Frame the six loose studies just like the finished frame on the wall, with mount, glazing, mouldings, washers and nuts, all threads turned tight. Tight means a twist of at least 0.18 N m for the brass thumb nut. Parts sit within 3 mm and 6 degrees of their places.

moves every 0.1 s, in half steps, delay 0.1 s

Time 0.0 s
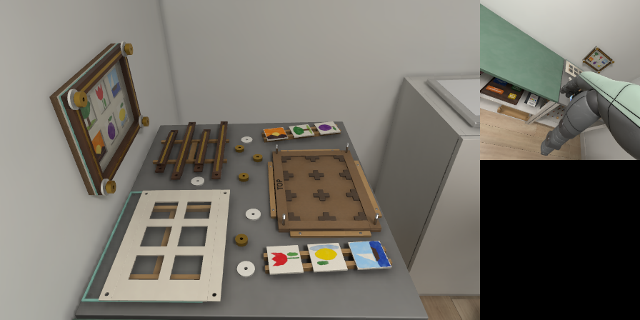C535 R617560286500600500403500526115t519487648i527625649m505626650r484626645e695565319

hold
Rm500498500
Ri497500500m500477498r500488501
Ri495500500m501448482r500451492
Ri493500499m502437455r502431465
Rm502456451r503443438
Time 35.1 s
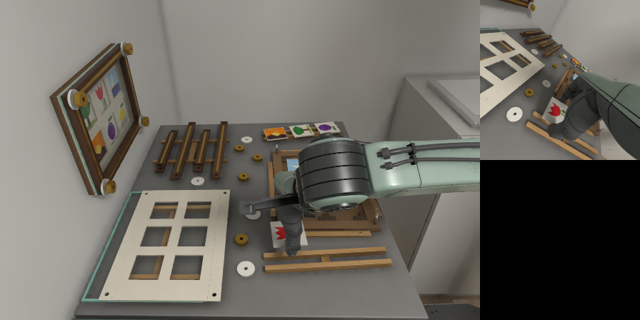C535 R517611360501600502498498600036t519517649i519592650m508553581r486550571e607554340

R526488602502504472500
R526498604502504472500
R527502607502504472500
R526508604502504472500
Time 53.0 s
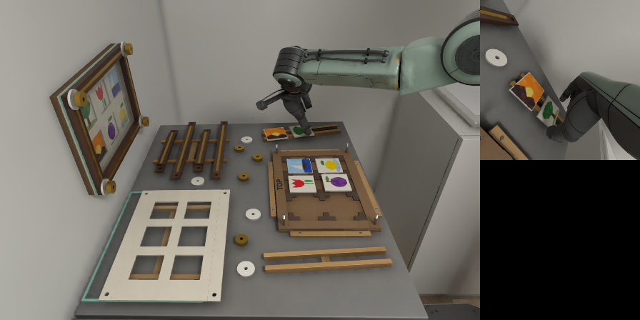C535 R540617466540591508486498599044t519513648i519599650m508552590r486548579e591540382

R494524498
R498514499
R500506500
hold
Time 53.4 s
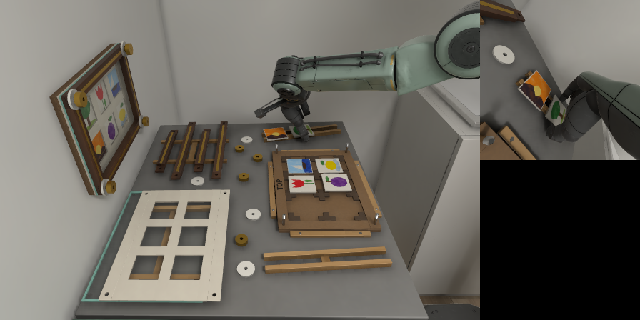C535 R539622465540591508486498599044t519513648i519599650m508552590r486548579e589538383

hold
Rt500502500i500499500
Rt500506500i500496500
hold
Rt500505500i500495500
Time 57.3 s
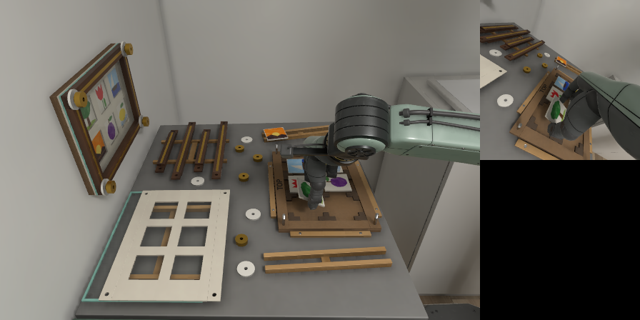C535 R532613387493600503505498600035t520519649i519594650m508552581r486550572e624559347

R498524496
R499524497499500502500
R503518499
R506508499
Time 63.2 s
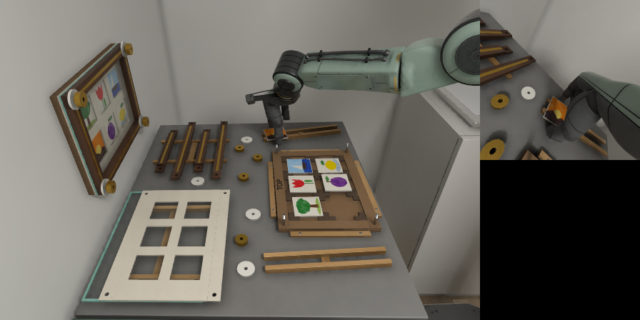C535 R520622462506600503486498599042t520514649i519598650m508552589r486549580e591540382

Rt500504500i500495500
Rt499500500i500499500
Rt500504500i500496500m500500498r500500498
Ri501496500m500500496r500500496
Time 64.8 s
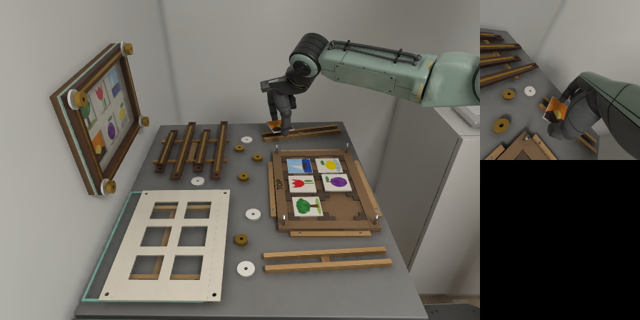C535 R523612455501600503472497596036t520518648i520593650m508553580r486550572e602548374

R535490427494460513500
R540498411490452515500
R544502402487446515500
R545502400486444514500
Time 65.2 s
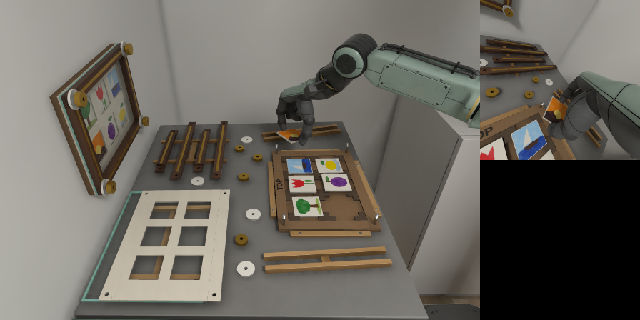C535 R529610439492600498447497585036t520518648i520593650m508553580r486550572e620557362

R543502401484446513500
R541502403484446513500
R541502403483444510500
R541502403480444508500
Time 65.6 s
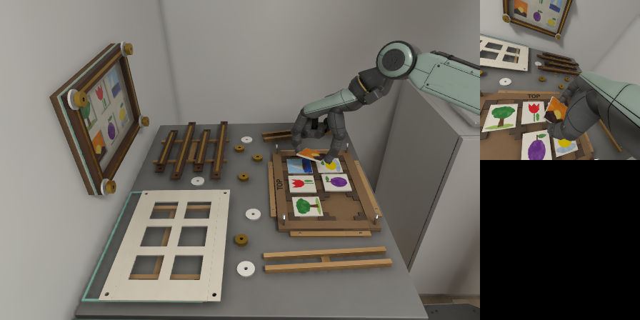C535 R540610414486597482415497552036t520518648i520593650m508553580r486550572e634560351

R539506403479446505500
R535510408481448504500
R531516425482458502500
R520516448486472500500
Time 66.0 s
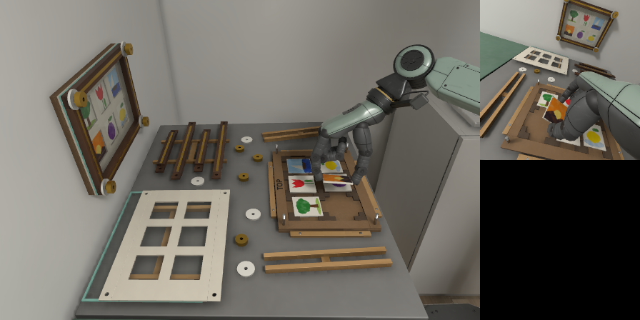C535 R548611393492593465401497515036t520518648i520593650m508553580r486550572e638560347

R510512471491484499500
hold
hold
R499510502
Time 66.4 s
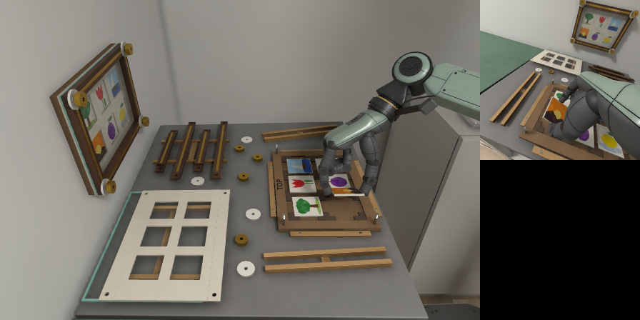C535 R550613387496592460400498506036t520518648i520593650m508553580r486550572e638560347

R499520502
R501526503497498501500
R499528504
R499518504500500500500
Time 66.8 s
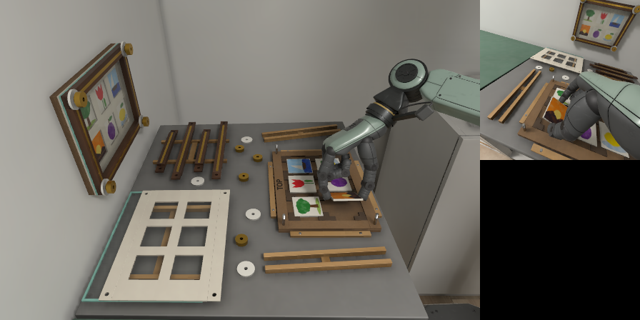C535 R550617387496591459400498505036t520518648i520593650m508553580r486550572e637560348

R501508503
hold
R500500500
hold
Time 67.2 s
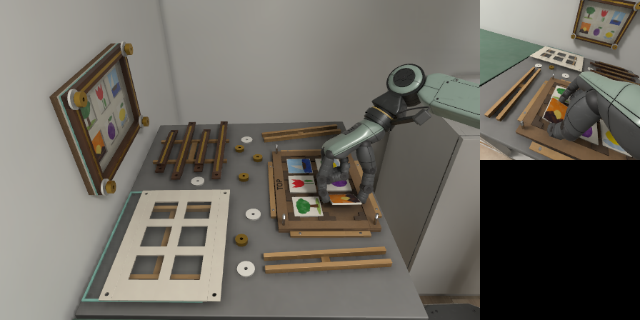C535 R550619388496591459400498505036t520518648i520593650m508553580r486550572e637560349

hold
Rt500503500i500497500
Rt499500500i500499500
Rt500499500i500501500
hold
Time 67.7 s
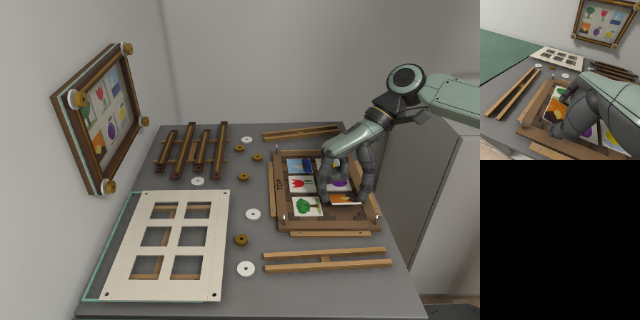C535 R550619388496591459400498505037t520518649i520594650m508553580r486550572e637560349

Rt500499500i500501500
Rt500499500i500501500
Rt500496500i500504500
Rm500500502r500499502
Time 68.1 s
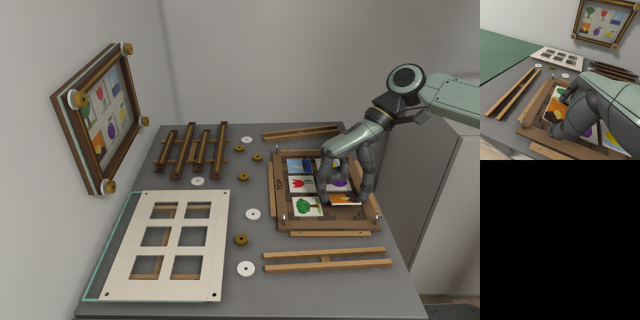C535 R550619388496591459400498505039t520516649i520595650m508553580r486550572e637560349

Rm500499505r500499505
Rm500500506r500499506
Rm500500506r500499505
hold
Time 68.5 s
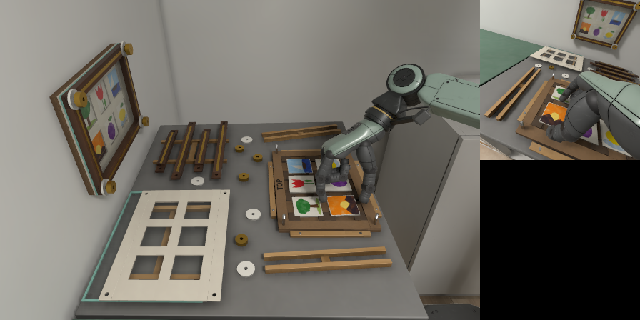C535 R550619388496591459400498505043t520513649i520599650m508552584r487549575e637560349

hold
R500488500m500500501r500500501
R495474504503500499500m500500501
R481464518516500498500
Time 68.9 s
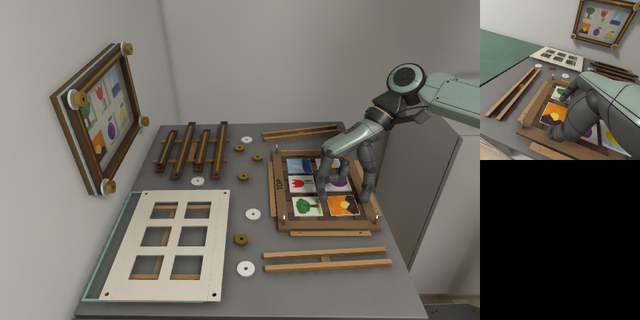C535 R550619388496591459400498505044t520513649i520599650m508553589r487549579e637560349

R460460534527500496500
R439474551539500495500
R430496561548498494500
R441508552541498496500
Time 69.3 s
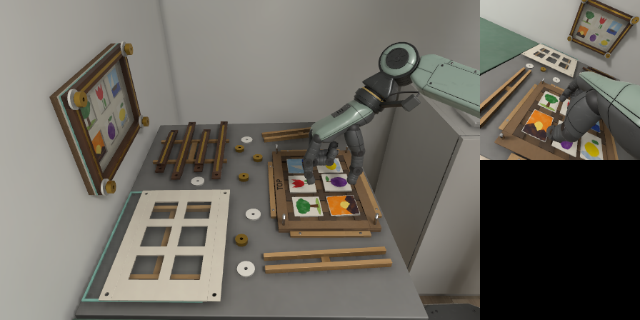C535 R542611396499597477400500505044t520513649i520599650m508553589r487549580e633559351

R459512535528500497500
R481510518516500498500
hold
hold
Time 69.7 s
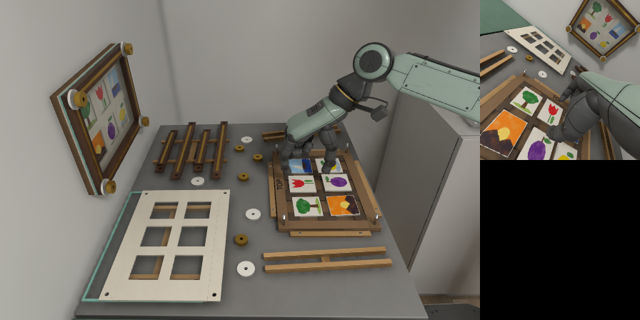C535 R533613406503600499400503504044t520513649i520599650m508553589r487549580e628559355

hold
R498508499
R498518499
R498524499
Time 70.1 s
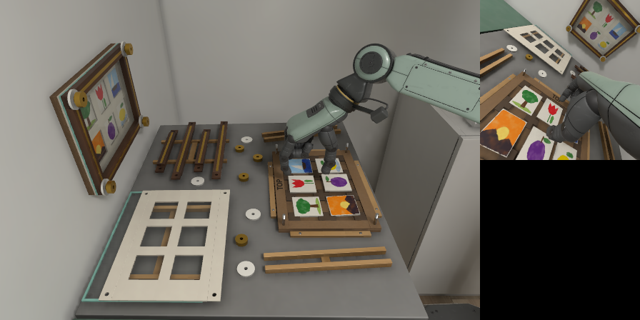C535 R533614406502600500400502504044t520513649i520599650m508553589r487549580e628559355

R498524499
R500516500502500501500
R504508501
R508502498
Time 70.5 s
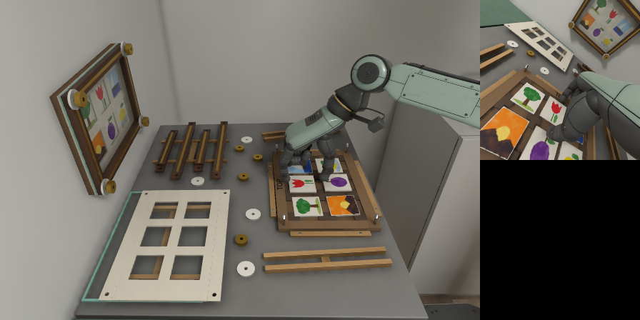C535 R532619406502600500400502504044t520513649i520599650m508553589r487549580e628559355

R510500499
R510500499
R510500499
R507500500
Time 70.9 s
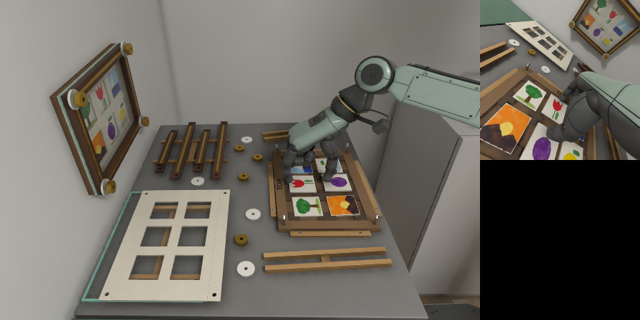C535 R534619405502600500400502504044t520513649i520599650m508553589r487549580e629559354

R504500501
R503500499
hold
hold
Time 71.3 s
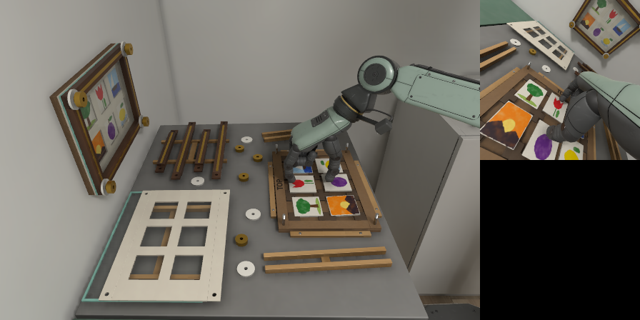C535 R535619405502600500400502504044t520513649i520599650m508553589r487549580e630559353

R500496500
R502492501
R507486500
R516482498
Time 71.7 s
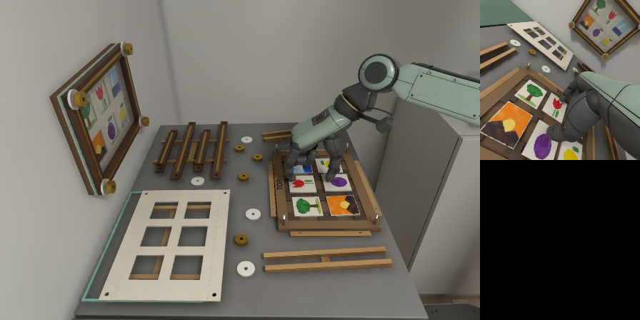C535 R536618405502600500400502504044t520513649i520599650m508553589r487549580e630559353

R530484498499500502500
R544490499499500504500
R553498497500500507500
R550500497500500507500
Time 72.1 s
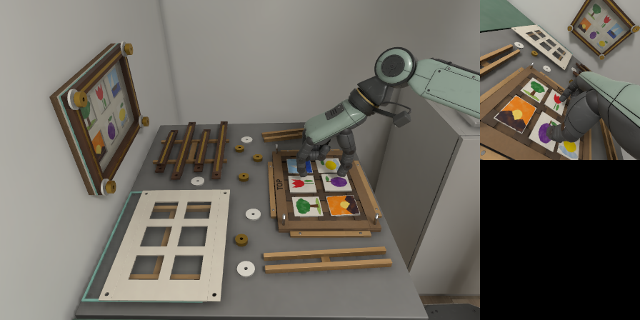C535 R542615405500600500400500504044t520513649i520599650m508553589r487549580e635560350

R539502500501500506500
R524502500499500504500
R513502499
hold
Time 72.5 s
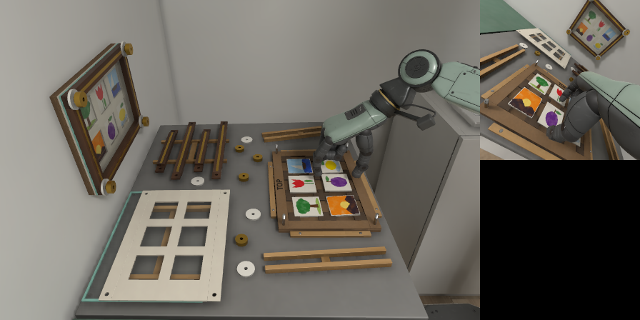C535 R551615405494600500400494504044t520513649i520599650m508553589r487549580e641560344

hold
hold
R500506500
R503514499
R503518499
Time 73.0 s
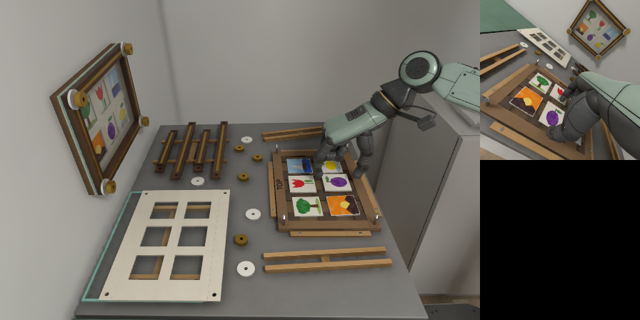C535 R551616405495600500400495504044t520513649i520599650m508553589r487549580e641560344

R503518499
R503512499
R500506500
hold
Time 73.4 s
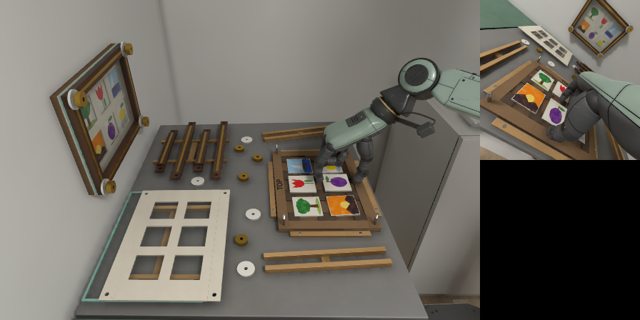C535 R552620404495600500400495504044t520513649i520599650m508553589r487549580e641560343

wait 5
R500502500
hold
hold
R498500499
R496498499
R492498502
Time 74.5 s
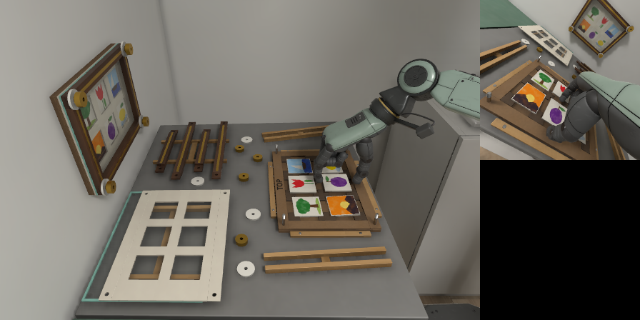C535 R551620404495600500400495504044t520513649i520599650m508553589r487549580e641560343

R490498501
R488500499
R487500501
R489500502
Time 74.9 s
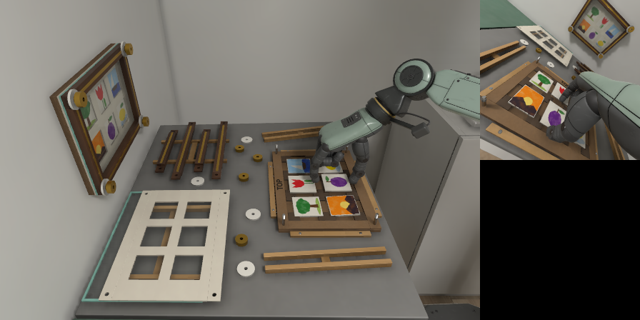C535 R549620405495600500400495504044t520513649i520599650m508553589r487549580e640560345

R490500501
R493500500
R496500499
hold
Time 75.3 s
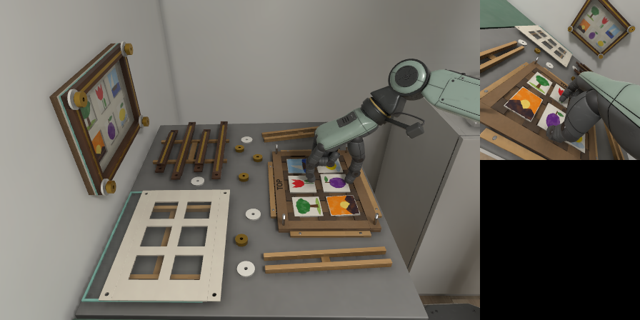C535 R547620405495600500400495504044t520513649i520599650m508553589r487549580e639560346

R498500499
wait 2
R500494500
R499490502
R493488510502500501500
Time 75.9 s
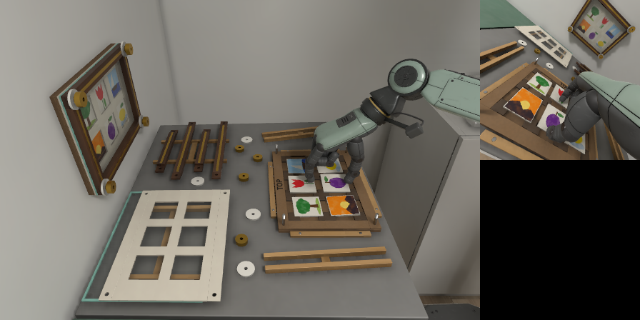C535 R546619405495600500400495504044t520513649i520599650m508553589r487549580e639560346

R488488521501500503500
R480490533499500504500
R474496543501500506500
R475502541501500506500
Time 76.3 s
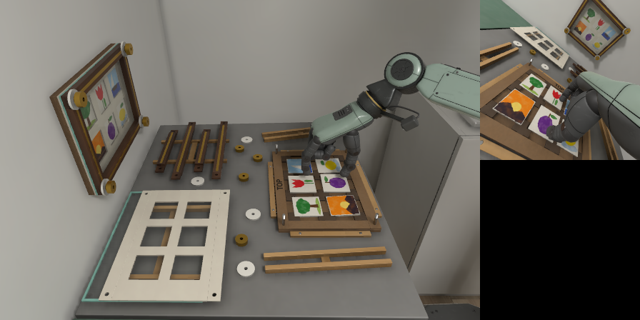C535 R544617409493600500400493504044t520513649i520599650m508553589r487549580e636560349

R479506532499500504500
R488508518
R496508507
R499506497
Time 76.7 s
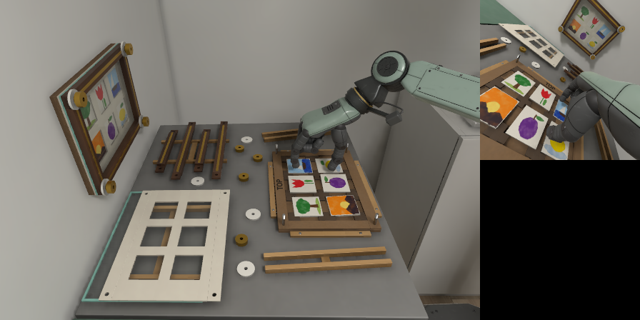C535 R539618416490599500401490504044t520513649i520599650m508553589r487549580e631559355

R500504493
R499502490
R501500488
R501500488
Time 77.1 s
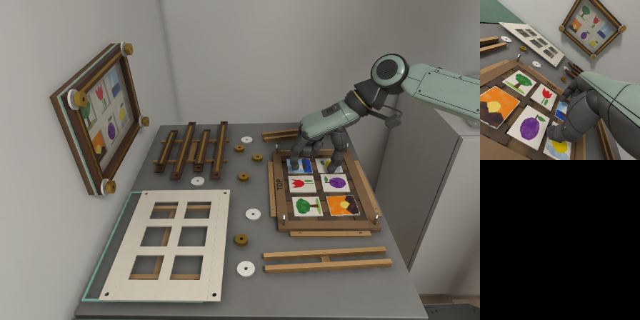C535 R539619415490599501401490504044t520513649i520599650m508553589r487549580e632559354

R499500490
R498500492
R499500494
hold
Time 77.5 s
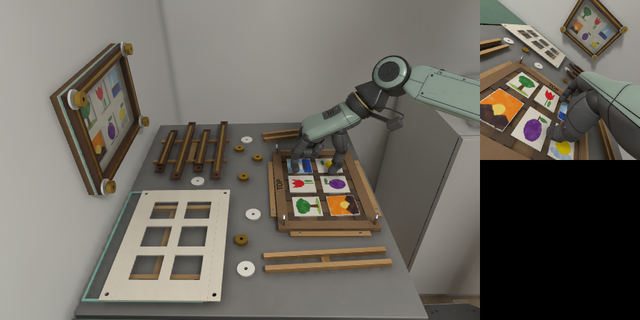C535 R539619413490599501401490504044t520513649i520599650m508553589r487549580e633559353

hold
R500496500
R501492498
R505488489
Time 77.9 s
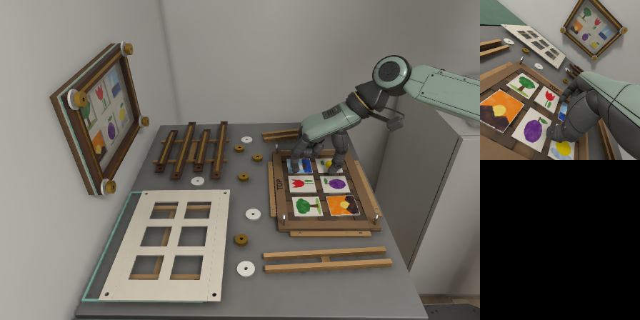C535 R539618413490599501401490504044t520513649i520599650m508553589r487549580e633559353

R510488478
R515492464
R518496452
R521500447
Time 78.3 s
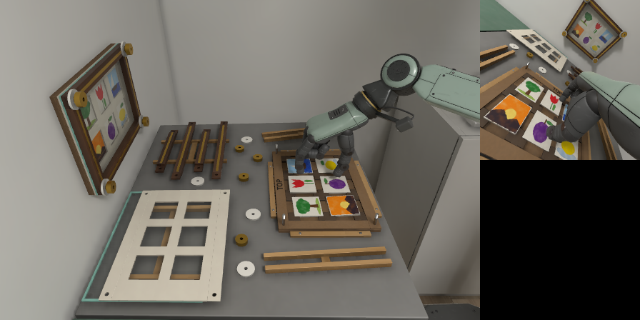C535 R541616408490599501401490504044t520513649i520599650m508553589r487549580e636560349

R522502445
R521502444
R521500447
R521502451
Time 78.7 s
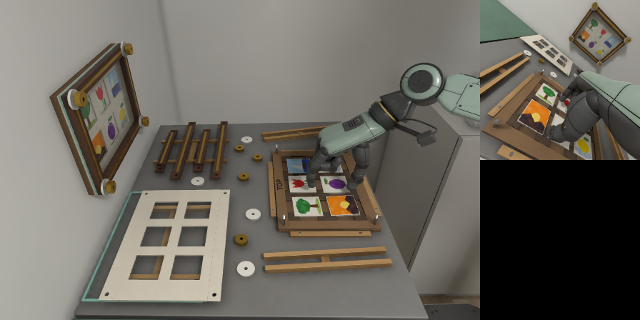C535 R545617396490599501401490504044t520513649i520599650m508553589r487549580e645560341

R516506458
R509510472
R504512486
R498510496
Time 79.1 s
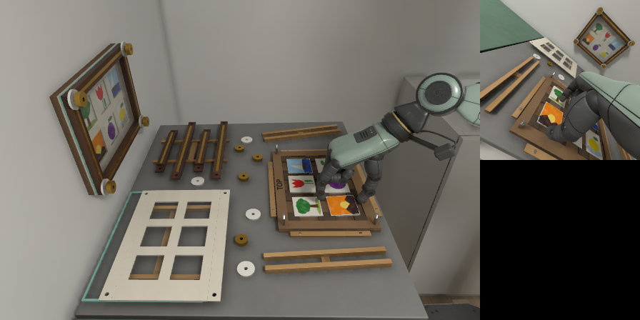C535 R549618387490599501401490504044t520513649i520599650m508553589r487549580e651559336

R493506500
R490502501
R490500501
R490500501
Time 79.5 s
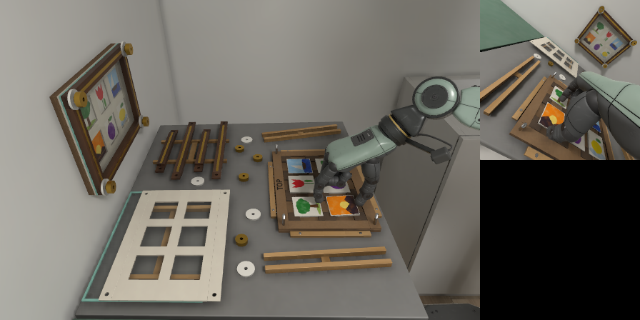C535 R548619386490599501401490504044t520513649i520599650m508553589r487549580e651559336

R490500501
R493500500
R496500499
hold
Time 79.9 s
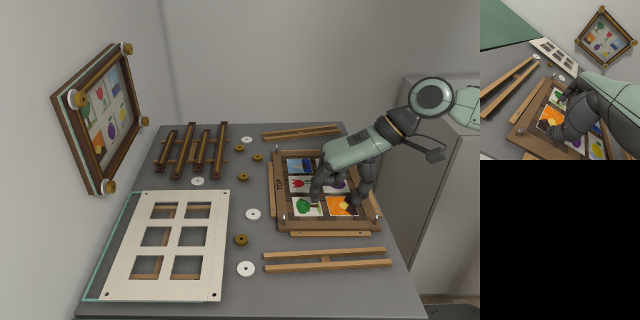C535 R546619386490599501401490504044t520513649i520599650m508553589r487549580e650559337

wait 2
R500496500
R499490502
R494488508
R486488517499500497500
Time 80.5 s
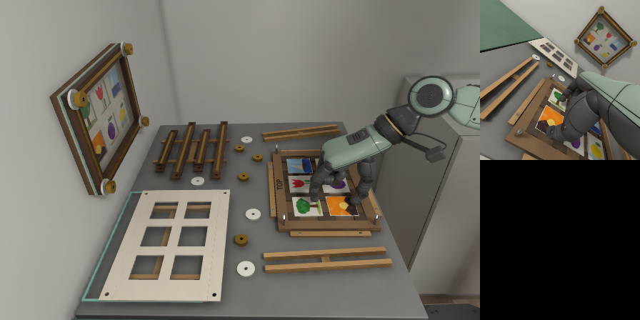C535 R545618386490599501401490504044t520513649i520599650m508553589r487549580e650559338

R475494529500500493500
R466498540500500493500
R462502546500500493500
R462502546499500490500
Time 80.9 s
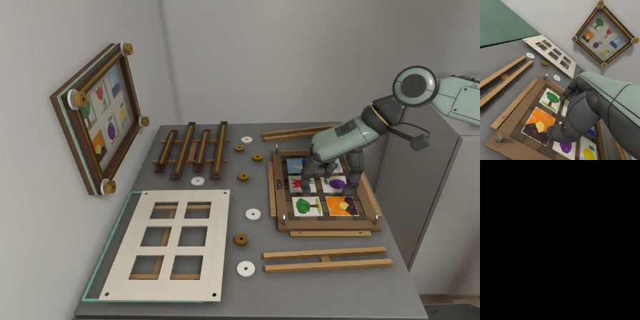C535 R541617392493600500400493504044t520513649i520599650m508553589r487549580e642560343

R465502544501500491500
R468502541500500493500
R475508529499500494500
R485510519
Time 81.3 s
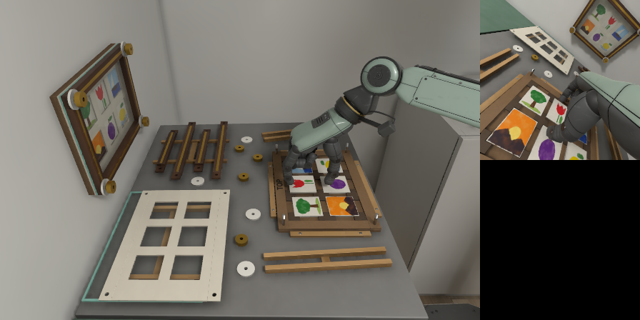C535 R533618402500600500400500504044t520513649i520599650m508553589r487549580e631559352

R496510509501500498500
R502506504
R507504500
R511502498
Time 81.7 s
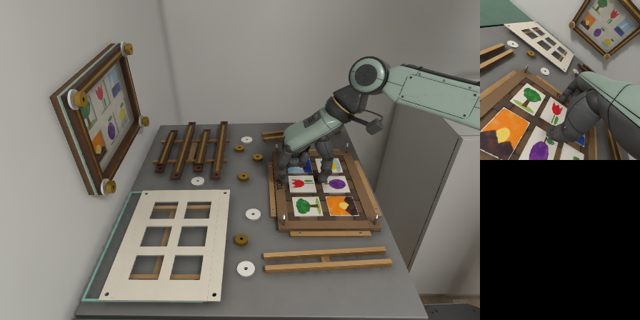C535 R531619405502600500400502504044t520513649i520599650m508553589r487549580e627559355

R511500498
R508500498
R507500500
hold
